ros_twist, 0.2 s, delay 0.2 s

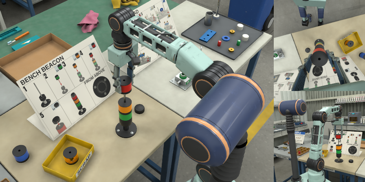R 447 127 284, 0 1 -100, -31 95 0, 55. Base. Camera -315 522 1100, 61 -36 -71, -51 -86 0

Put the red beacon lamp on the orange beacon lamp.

twist: {linear: {x: -0.001, y: 0.000, z: -0.018}, angular: {x: 0.00, y: 0.00, z: 0.00}}
gripper: {position: 0.044}
cmd_vel: {linear: {x: 0.000, y: 0.000}, angular: {z: 0.00}}
